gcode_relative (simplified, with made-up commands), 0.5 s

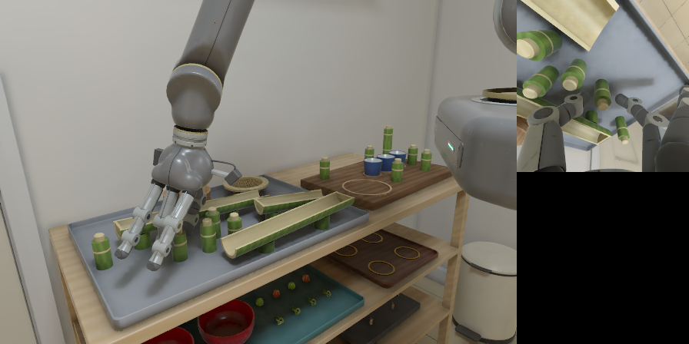R 594 4 61, 21 6 -98, -3 100 5, 44, tips 0 -35 176, 30 125 157, 0 33 178, -30 122 159. Base. Camera 240 514 355, 33 -90 -29, -94 -33 -4

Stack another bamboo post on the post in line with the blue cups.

G91 G1 X0.0 Y0.0 Z0.0 A0.0 B0.0 C0.0 S29.7
M100 (thumb) 0.0 8.0 -0.9
M100 (index) 0.0 -1.5 1.5
M100 (middle) 0.0 -10.4 -1.8
M100 (ring) 0.0 -2.8 2.8
